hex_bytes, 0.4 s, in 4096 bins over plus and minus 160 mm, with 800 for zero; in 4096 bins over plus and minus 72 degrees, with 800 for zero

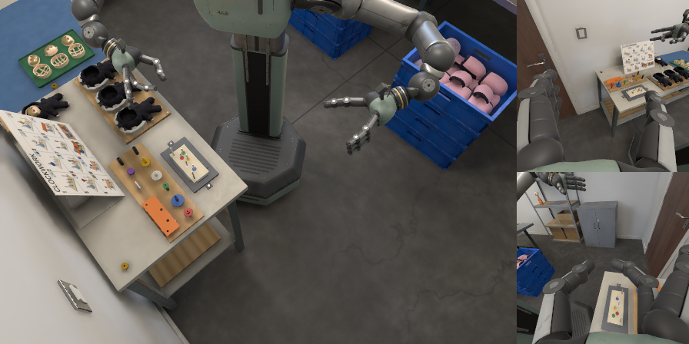R -321 960 750, 79 26 -55, -57 0 -82, 24, tips 0 -21 145, 23 103 129, 0 20 147, -23 103 129. L 206 904 560, -91 25 -33, -32 10 94, 126, tips 0 76 145, 23 -74 147, 0 -74 147, -23 -74 147. Base. Camera 2175, -1 91 42, 100 1 0

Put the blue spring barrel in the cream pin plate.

77A90B8F27DC81D737CFE800800800800800800800800800800800800800800800800800800000800800800800800800800800800800800800800800800
